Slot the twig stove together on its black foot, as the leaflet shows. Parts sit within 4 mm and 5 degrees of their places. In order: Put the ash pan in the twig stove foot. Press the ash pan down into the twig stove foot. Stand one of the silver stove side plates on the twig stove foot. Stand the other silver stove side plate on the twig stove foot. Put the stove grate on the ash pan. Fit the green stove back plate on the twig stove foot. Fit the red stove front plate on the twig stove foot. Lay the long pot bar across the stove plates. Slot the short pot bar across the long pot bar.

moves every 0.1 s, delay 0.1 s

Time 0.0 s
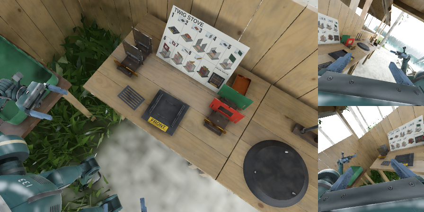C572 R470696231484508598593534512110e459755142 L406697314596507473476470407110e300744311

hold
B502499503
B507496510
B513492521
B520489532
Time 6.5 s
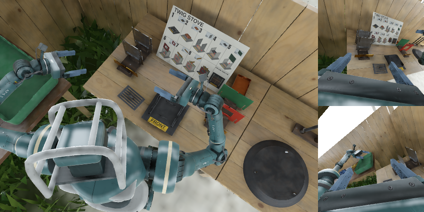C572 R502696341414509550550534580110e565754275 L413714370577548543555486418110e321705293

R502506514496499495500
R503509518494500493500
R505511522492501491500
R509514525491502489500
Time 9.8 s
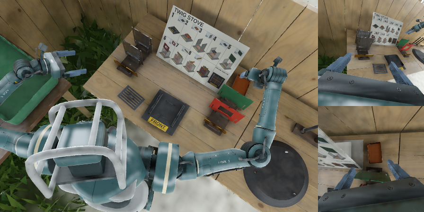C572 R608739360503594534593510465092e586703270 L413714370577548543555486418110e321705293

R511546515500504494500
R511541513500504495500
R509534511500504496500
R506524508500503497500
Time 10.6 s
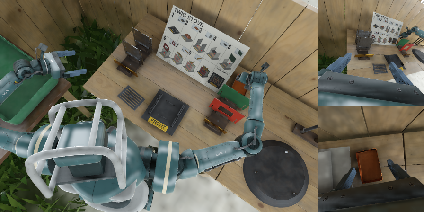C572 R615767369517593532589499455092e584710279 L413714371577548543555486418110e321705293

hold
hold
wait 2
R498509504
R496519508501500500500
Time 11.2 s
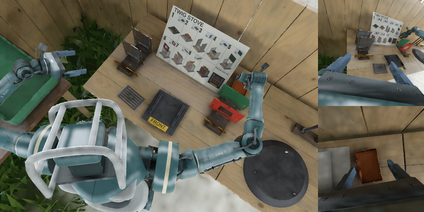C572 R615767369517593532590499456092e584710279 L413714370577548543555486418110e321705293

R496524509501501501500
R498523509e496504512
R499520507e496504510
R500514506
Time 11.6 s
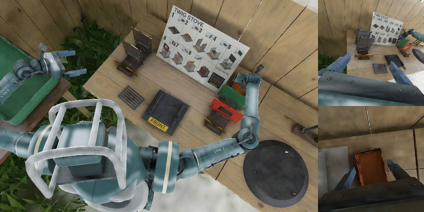C572 R613777373517593533589500455092e583713283 L413715370577548543555486418110e321705293

R500508503
hold
hold
R500499500500500500460
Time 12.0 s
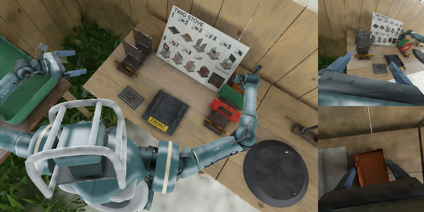C572 R613780374517593533589500455092e581714285 L413714370577548543555486418110e321705293

R500500500500500500460
R500500500500500500460
R500500500500500500490
R500500500500500500490
R500500500500500500490
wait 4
R500489500
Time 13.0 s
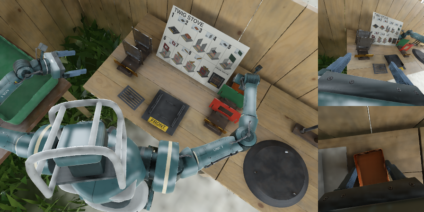C572 R613780374517593533589500455080e581714285 L413714370577548543555486418110e321705293

R500476499
R502461494
R504452490
R504448487
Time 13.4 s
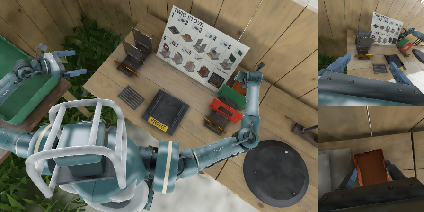C572 R614770373517593533589500455080e583711283 L413714371577548543555486418110e321705293

R504448486
R504448486
R501448485500498500500
R492452483500495500500
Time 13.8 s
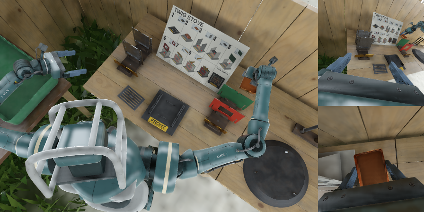C572 R616747367517593533589500455080e585705277 L413714370577548543555486418110e321705293

R480458482500491499500
R468471482500486499500
R458485483499483499500
R454495485499481499500
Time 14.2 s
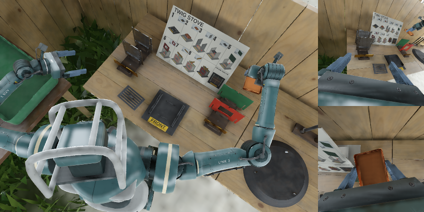C572 R608729359514592535594498467080e586701269 L413714370577548543555486418110e321705293

R453500486499481500500
R452501486500481500500
R452500486500481499500
R452501485500481499500
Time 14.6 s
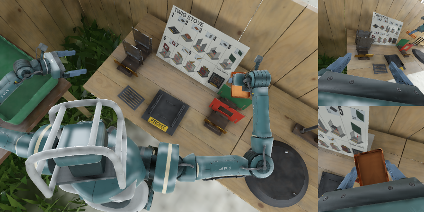C572 R588728352505593538600497495080e587701260 L413714371577548543555486418110e321705293

R451501486499481500500
R452501486499481500500
R452501486500481500500
R451502486500481500500
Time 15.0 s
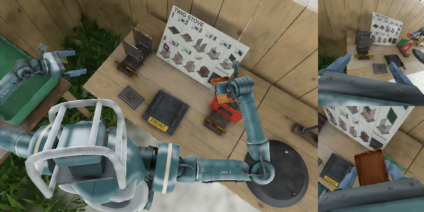C572 R567728345496593537597495523080e587701256 L413714371577548543555486418110e321705293

R451505486500481499500
R451512488500481499500
R452519491499481499500
R455527495499483500500e499501513
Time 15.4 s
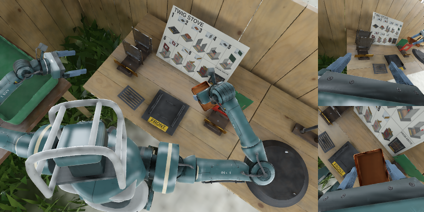C572 R546730338487593535586493550080e587701256 L413714370577548543555486418110e321705293

R458533497500485500500e500502517
R461537499500486499500e500506520
R463540501500486499500e499508525
R463540501500487500500
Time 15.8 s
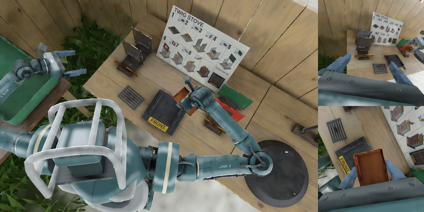C572 R529742336481593531573493568080e587703264 L413714370577547543555486418110e321704293

R464538501500487500500
R469534500500489499500
R475528500500491499500
R481520500500493500500
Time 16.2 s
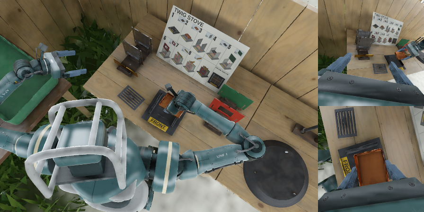C572 R511761336475593526557492582080e585709277 L413714371577548543555486418110e321705293

R488512500500496500500
R494506500500498500500
hold
hold
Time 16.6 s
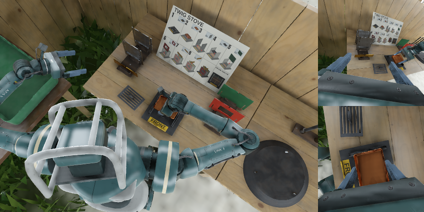C572 R505768336474593524550492586080e583712282 L413714371577548543555486418110e321705293

hold
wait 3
R501505499
R502511498
R501513499
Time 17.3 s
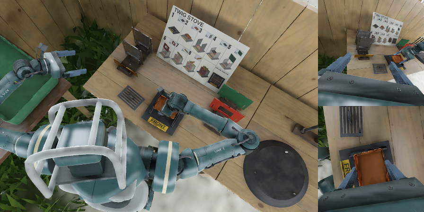C572 R505768336473593524550492586080e583712282 L413714370577548543555486418110e321705293

R501512500
R500510500
R500510500
R500510500
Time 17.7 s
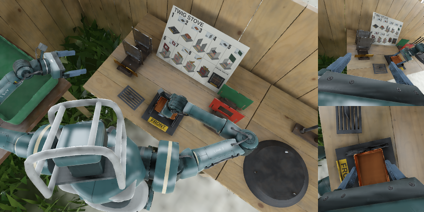C572 R506773336474594523551493586080e583714282 L413714370577548543555486418110e321705293

R500508499501500501500
R500506497
R498505496
R498505496497499500500
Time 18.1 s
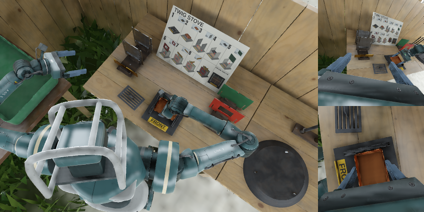C572 R506776336472593525551493586080e583715281 L413714370577548543555486418110e321705293

R500505498495499501500
R501505499495500501500e499497505
R501506499496500500500
R501505500
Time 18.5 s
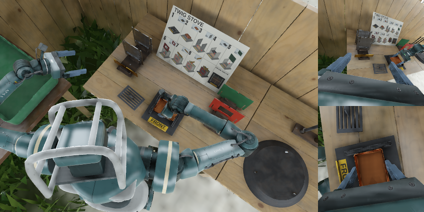C572 R505776336469593520551499586080e583714281 L413715370577548543555486418110e321705293

hold
R501504499499500499500
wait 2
R501503499500500499512
R501502498
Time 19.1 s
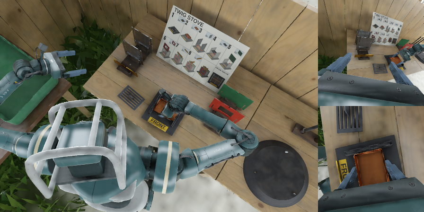C572 R505777336468593519551500586080e583714282 L413714370577548543555486418110e321705293

hold
R500500497
R501490498500499500500
R502479500501500501460
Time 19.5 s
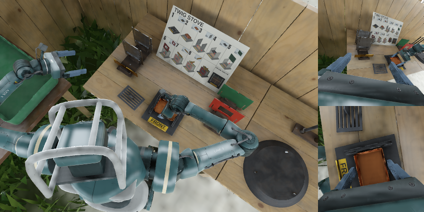C572 R506777335469593519551500586092e583714281 L413714370577548543555486418110e321705293

R500471511502500502460
R496467524502500504460
R490469537503501506460
R487474544504501507465
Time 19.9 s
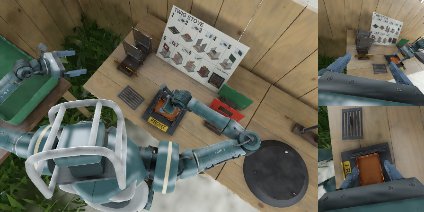C572 R505765340466592521551500586069e583711282 L413714370577548543555486418110e321705293

R486477546505501507500
R486478547505501507500
R486478547505501507500e486497528
R486478547506501507500
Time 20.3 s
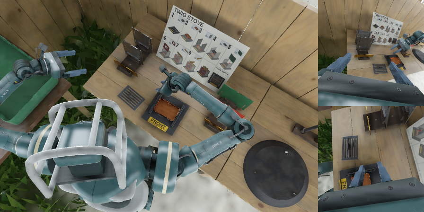C572 R499754360457586527552500585034e578711294 L413714370577548543555486418110e321705293

R486478547506501507500
R486479548505501508500
R486481549505502508500
R486483549505502507500
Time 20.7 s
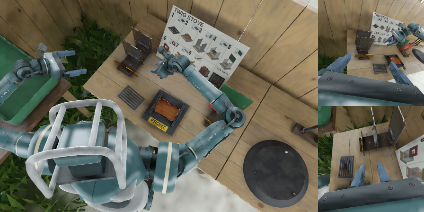C572 R493746379449579533553499585034e570711307 L413714370577548543555486418110e321706293

R486485549506501507500
R485486549506501508500
R486490550505501507500
R486492549505501507500
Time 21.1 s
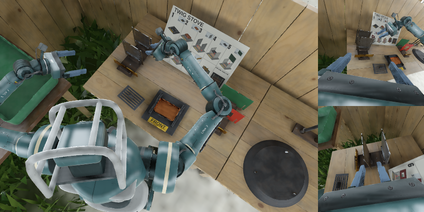C572 R485738403439569540555499584034e558712318 L413714370577548543555486418110e321706293

R487494544505502507500
R490496536504502505500
R493498526503501503500
R496500517502501502500
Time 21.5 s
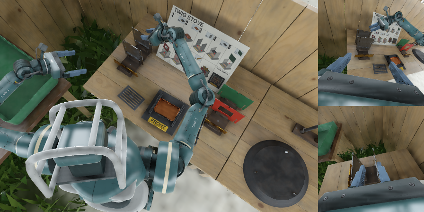C572 R480735422434560545556500583034e542713328 L413714371577548543555486418110e321706293

R499500508
R500500502501500500500
hold
hold
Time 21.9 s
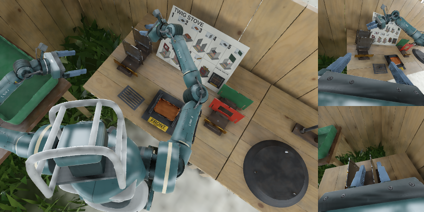C572 R478734427433558546556499583034e537712330 L413714371577548543555486418110e321706293

hold
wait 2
R497509501
R494518502
R493523504
